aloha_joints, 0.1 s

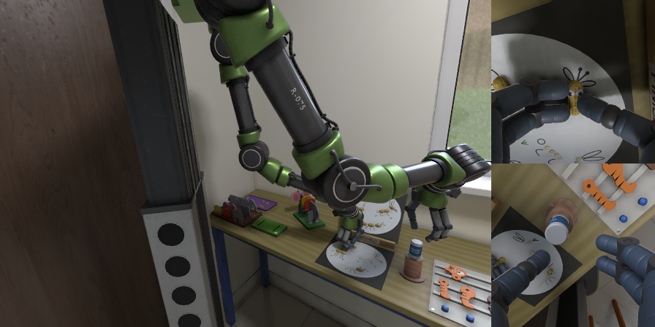R joints -10 21 71 -140 87 -83, 583 -59 962, 0 0 -100, 5 -100 0, 43, tips 0 -31 146, 12 30 147, -12 30 147. L joints -19 1 66 -37 -43 -116, 472 135 786, -2 -2 -100, 92 40 -2, 5, tips 0 12 128, 12 -12 130, -12 -9 129. Torso joints 809. Base. Camera 61 -604 1381, 3 96 -27, 99 -6 -9
[-0.323, 0.020, 1.159, -0.652, -0.751, -2.016, 0.04, 0.000, 0.012, 0.128, 0.012, -0.012, 0.130, -0.012, -0.009, 0.129, -0.180, 0.365, 1.235, -2.449, 1.511, -1.456, 0.34, 0.000, -0.031, 0.146, 0.012, 0.030, 0.147, -0.012, 0.030, 0.147, 0.809, 0.000, 0.000, 0.000]

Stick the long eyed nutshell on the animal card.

[-0.323, 0.013, 1.177, -0.649, -0.757, -2.022, 0.11, 0.000, 0.016, 0.129, 0.012, -0.015, 0.130, -0.012, -0.015, 0.130, -0.180, 0.364, 1.237, -2.449, 1.511, -1.455, 0.35, 0.000, -0.031, 0.146, 0.012, 0.030, 0.147, -0.012, 0.030, 0.146, 0.809, 0.000, 0.000, 0.000]
